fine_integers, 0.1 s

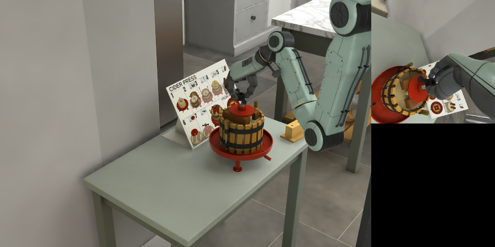R 502 -132 275, 16 -26 -95, 85 52 0, 21, tips 20 37 148, 31 77 150, 8 78 149, -14 52 67. Base. Camera -346 1256 1072, 54 -68 -49, -79 -62 -2
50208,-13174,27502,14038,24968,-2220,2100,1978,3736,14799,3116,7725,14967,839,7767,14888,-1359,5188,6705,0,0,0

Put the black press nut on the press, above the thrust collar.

50322,-14009,27063,14307,24750,-2287,638,2076,4989,14455,2998,7067,14806,817,7147,14639,-1356,5120,6745,8,0,2
